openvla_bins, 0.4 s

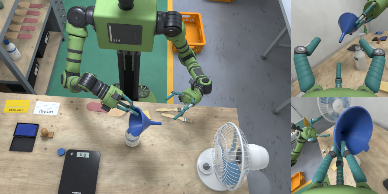R -35 60 978, 84 51 19, -28 70 -66, 10. L 127 55 1033, -71 46 -53, -63 -76 18, 102. Camera 1202, 6 -47 -88

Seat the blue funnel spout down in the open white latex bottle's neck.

117 127 130 112 77 139 1 139 124 135 128 128 128 255
